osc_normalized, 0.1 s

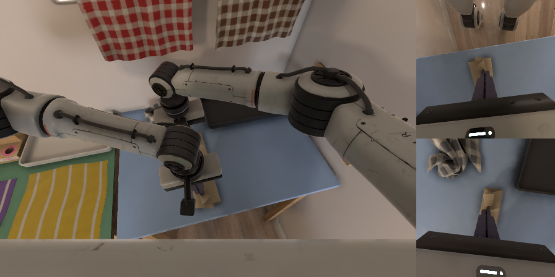R 471 62 54, -1 -11 -99, 22 -97 11, 2. L 318 27 56, 7 -8 -99, -22 97 -9, 2. Base. Head 0 56. Camera 141 0 575, 56 0 -83, 0 -100 0

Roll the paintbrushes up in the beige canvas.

[-0.002, 0.011, -0.011, 0.000, 0.000, 0.000, 1.00, -0.005, 0.011, -0.011, 0.000, 0.000, 0.000, 1.00, 0.000, 0.000, 0.000, 0.000, 0.000]
